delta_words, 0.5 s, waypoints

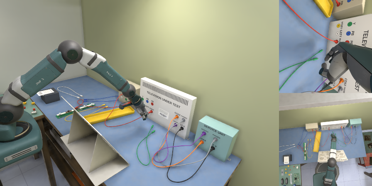R 75 613 909, 50 79 -35, 19 29 94, 3, tips 18 34 106, 19 60 108, 6 44 74. Base. Camera 720, 2 43 90, 100 -5 0

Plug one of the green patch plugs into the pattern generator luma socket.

R right 1 down 4 near 57 tipaway 15 cw 29 tipleft 7 open 1t500500500i500500500m500500500 B500500500
